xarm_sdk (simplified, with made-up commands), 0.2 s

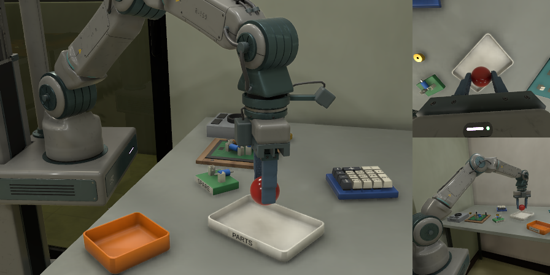R 535 -426 76, 0 -1 -100, 19 -98 1, 46. Camera 511 -1092 396, -9 94 -33, 100 9 -3
arm.set_servo_cartesian([535.0, -426.1, 76.0, 179.7, -0.1, 10.9])
arm.set_gripper_position(352)

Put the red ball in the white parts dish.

arm.set_servo_cartesian([535.1, -427.1, 57.8, 179.6, -0.2, 10.9])
arm.set_gripper_position(329)
